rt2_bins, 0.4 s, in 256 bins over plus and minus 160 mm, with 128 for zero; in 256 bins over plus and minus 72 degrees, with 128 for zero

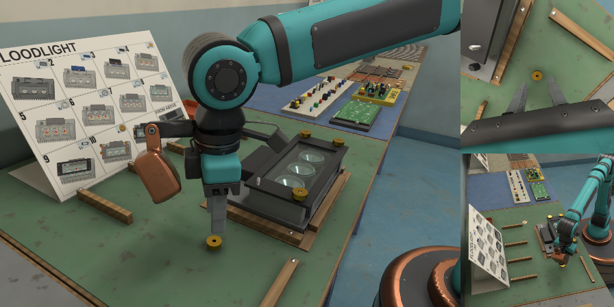R 395 659 68, 0 0 -100, -87 50 0, 40. Camera 86 911 388, 66 -59 -47, -65 -76 4

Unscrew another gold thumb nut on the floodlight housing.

0 113 98 172 128 128 50 163
